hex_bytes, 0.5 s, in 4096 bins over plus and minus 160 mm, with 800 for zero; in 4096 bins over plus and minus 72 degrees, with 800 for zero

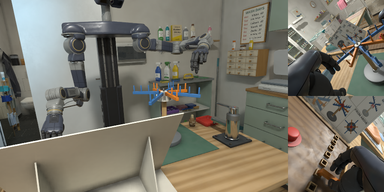R -376 349 620, -10 99 -9, 37 -5 -93, 16, tips 15 31 125, 24 62 125, 7 62 125, -10 40 66, -22 39 60. L 268 80 880, -18 94 -30, 47 35 81, 40, tips 15 -19 125, 24 -74 125, 6 -74 125, -10 -40 66, -21 -39 59. Base. Camera 402, -1 23 97, 100 5 0

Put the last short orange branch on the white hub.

8147FE894800800800D64800800800800800800800800800800800800800800800800800800800800800971800800800800800800800800800800800800800800800800800800
